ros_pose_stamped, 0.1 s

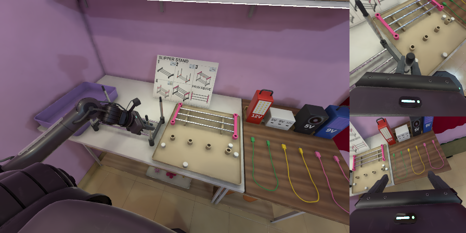R 411 -346 344, 67 11 -73, 0 -99 -15, 110. L 472 335 144, 57 -39 -72, -57 -82 0, 15. Base. Head 26 45. Camera 125 36 664, 63 31 -71, 44 -90 0
right_pose: {position: {x: 0.4106, y: -0.3458, z: 0.3443}, orientation: {x: -0.930, y: 0.028, z: -0.359, w: 0.070}}
right_gripper: {position: 0.1100}
left_pose: {position: {x: 0.4722, y: 0.3350, z: 0.1436}, orientation: {x: 0.887, y: -0.275, z: 0.354, w: 0.110}}
left_gripper: {position: 0.0146}
base: {forward: 0.0000, left: 0.0000, turn_left: 0.000}
head: {pan: 0.459, tilt: 0.792}

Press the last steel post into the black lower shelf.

right_pose: {position: {x: 0.4106, y: -0.3458, z: 0.3444}, orientation: {x: -0.930, y: 0.028, z: -0.359, w: 0.070}}
left_pose: {position: {x: 0.4719, y: 0.3355, z: 0.1389}, orientation: {x: 0.887, y: -0.275, z: 0.354, w: 0.110}}
left_gripper: {position: 0.0005}
